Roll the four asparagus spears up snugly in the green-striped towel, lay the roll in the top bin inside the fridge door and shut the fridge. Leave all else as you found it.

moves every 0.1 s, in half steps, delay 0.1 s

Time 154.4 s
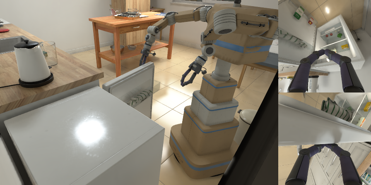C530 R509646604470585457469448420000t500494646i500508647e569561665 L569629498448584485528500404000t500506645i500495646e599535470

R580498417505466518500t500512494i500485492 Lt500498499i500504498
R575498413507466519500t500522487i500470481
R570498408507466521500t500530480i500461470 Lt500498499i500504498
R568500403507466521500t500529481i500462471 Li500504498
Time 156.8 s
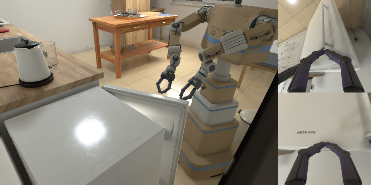C530 R536642500458561433585501448000t500493645i500507646e568571595 L566646480443580481532500405000t500507645i500494646e606553453

R504458580506504495500 L473496419497492510500e560510430
R504466574506508495500i500499501 L469498420498492508500i500503499e552506444
R504474574503510497500t500503497i500493496 L466498423498494508500t500499499e540500462
R502480573503514497500t500515491i500477486 L465496427497494510500e537502465
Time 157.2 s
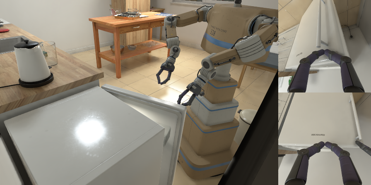C530 R537635516458564436583500445000t500492646i500508647e560562610 L560646463440576475539500408000t500507645i500493646e617556439

R502486573503516497500t500525484i500465474 L463494433497494510500e529508477
R500486571503518497500t500519489i500473482 L465496440498494508500
R500486571502518499500t500511494i500482490 L466496446498494506500
R500486571502518499500t500504498i500492496e496488543 L468496451496494505500
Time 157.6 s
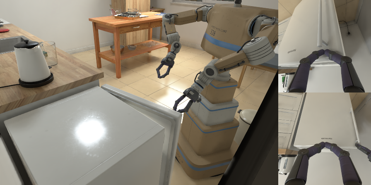C530 R537632531452567443576500435000t500495644i500505645e557559621 L552646448437572471543500410000t500507645i500493646e623556434

R500488571501518496500t500498500i500501500e497486539 L469496456496494505500e506516500
R500488571503518497500t500498500i500501500 L472496461498496506500
R501488569502518499500t500498500i500501500 L478496469498496506500
R501488569502518499500 L480496475
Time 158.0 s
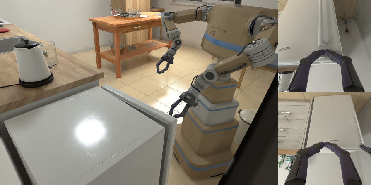C530 R537630546446568450568500426000t500492644i500507645e557557630 L545646439436570467546500411000t500507645i500493646e625558434

R500488571503518497500t500510495i500485492 L481498480499498502500
R501488569503518497500t500521488i500471481 L483496480499498504500
R501488569502518499500t500525484i500466474e503482526 L491496489
R501488563502518499500t500518489i500474482e500484521
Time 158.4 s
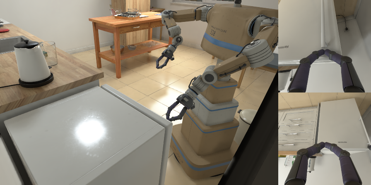C530 R536628559442570458559499419000t500494643i500505644e558555639 L541646434435568465548501412000t500507645i500494646e624559434

R501492540t500511493i500482489e503490511
Rt500504497i500491495e501498504
Rt500497500i500501500
Rt500496501i500504502
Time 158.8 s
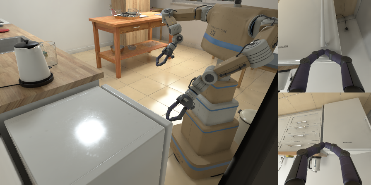C530 R536627568440571463552500415000t500493643i500505644e558553642 L541646434435568465548501412000t500507645i500494646e624559434

hold
Rt500503499i500496498 L502496501
R501498502t500515492i500479487 Li500504498
Rt500525485i500466475
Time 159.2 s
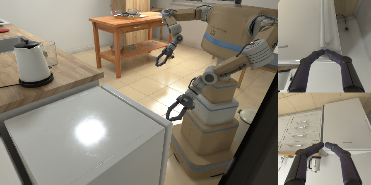C530 R536627568440571463552500415000t500492643i500506644e558553642 L541646434435568465548501412000t500507645i500494646e624559435

Rt500521487i500471479
R501496502t500514492i500479487
Rt500507496i500488494 Li500503499
Rt500500499i500497499
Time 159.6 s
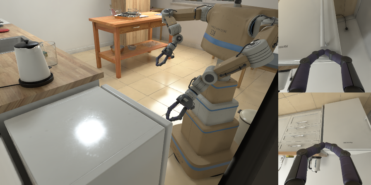C530 R536627568440571463552500415000t500495642i500505643e558553643 L541646433435568465548501412000t500507645i500494646e624559434

Rt500495502i500504503
hold
R502492507501500498500t500494502i500507503 L515486513t500501500i500500499
R501486517503500497500t500488502i500513502 L535470531501500498500t500511501i500490501
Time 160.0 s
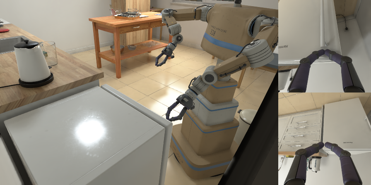C530 R536627569440571463552500415002t500490644i500508645e558553643 L541646434435568465548501412000t500507645i500494646e624559434

R502480523503500497500t500481502i500521502 L545458546501502496500t500520501i500479501
R503478526504502495500t500482501i500519501 L545458553501506496500t500520501i500478501e509476492
R501478525504502495500t500489500 L536458563501508496500
R499480525504500495500t500496500i500505499 L528456577502508494500
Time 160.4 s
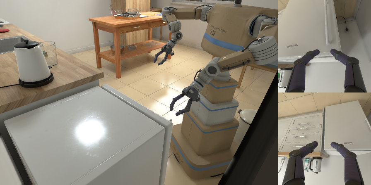C530 R536623573442574465552500414040t500471646i500527648e559549645 L550638444436569468545500411035t500527646i500475647e627555431

R499480525504500495500i500501499 L516456588502510492500t500501500i500498500
R502480523504500495500t500501500 L511456593502512492500e450480536
R501484517i500499500 L509456596502514492500e444476548
L511456599502514492500t500499500i500501500e441474554
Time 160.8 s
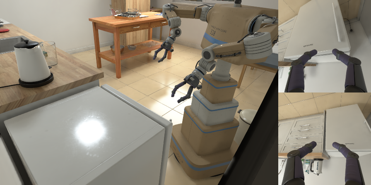C530 R536620578445576467552500414044t500469646i500530647e560545650 L553629462436573474538500407042t500530646i500471647e622551435

R501496502t500501500 L510454601502512492500e434458568
Ri500499500 L509456598502512492500e433432580
Rt500502501i500499500 L508466573500510494500e453438568
L507482533
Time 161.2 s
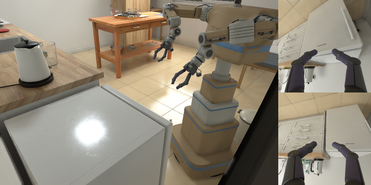C530 R535620579445577467552500414042t500470646i500529647e560544651 L554620483438576482528501404040t500529646i500472647e609542448

hold
hold
hold
hold
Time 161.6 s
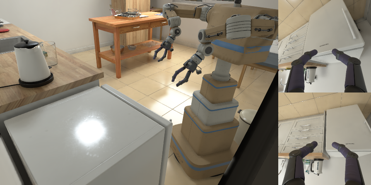C530 R535620579445577467552500414040t500472646i500529647e560544651 L555619485438577482527500404040t500529646i500472647e606538453

hold
L501496502
hold
hold
hold
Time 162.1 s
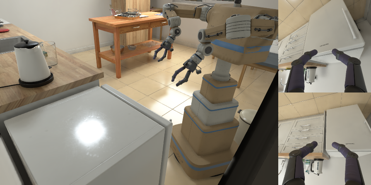C530 R535620579445577467552500414040t500472646i500529647e560544651 L555619485438577482527500404040t500529646i500472647e606538453

hold
hold
hold
hold
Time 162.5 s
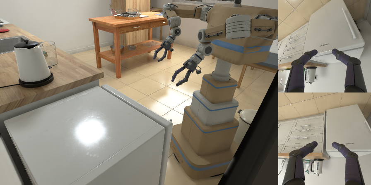C530 R535620579445577467552500414040t500472646i500529647e560544651 L555619485438577482527500404040t500529646i500472647e606538453

hold
hold
hold
hold
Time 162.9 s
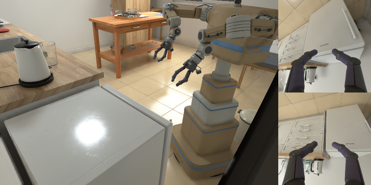C530 R535620579445577467552500414040t500472646i500529647e560544651 L555619485438577482527500404040t500529646i500472647e606538453

done
